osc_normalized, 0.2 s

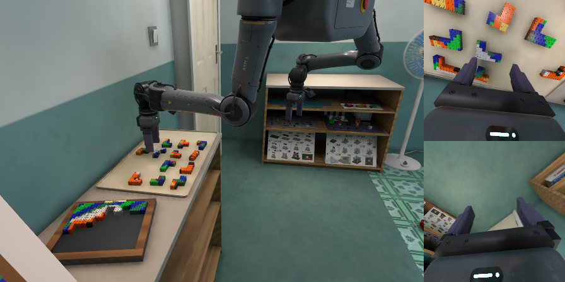R 267 -380 30, 0 0 -100, 0 100 0, 94. L 441 365 57, -1 0 -100, -67 74 1, 73. Base. Camera -404 839 481, 67 -62 -40, -69 -72 -2

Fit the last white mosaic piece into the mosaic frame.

[0.000, 0.000, 0.000, 0.000, 0.000, 0.000, -1.00, 0.051, -0.057, -0.034, 0.000, 0.000, 0.000, -0.56, 0.000, 0.000, 0.000]
